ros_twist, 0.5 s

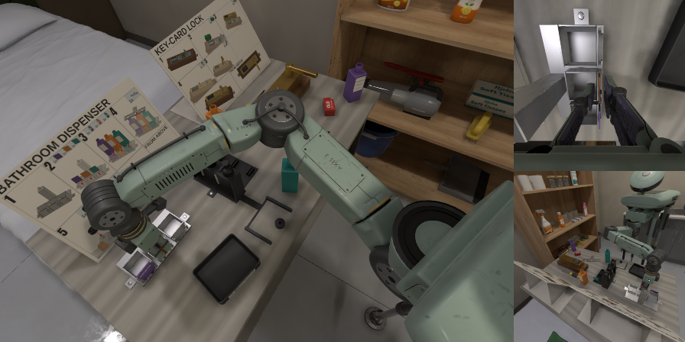R 624 376 837, 0 -1 -100, -94 -33 0, 16. Base. Camera 258 271 1509, 48 -28 -83, -61 -79 -9

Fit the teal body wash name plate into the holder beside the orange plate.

twist: {linear: {x: 0.012, y: -0.018, z: 0.085}, angular: {x: 0.00, y: 0.00, z: 0.00}}
gripper: {position: 0.016}
cmd_vel: {linear: {x: 0.000, y: 0.000}, angular: {z: 0.000}}
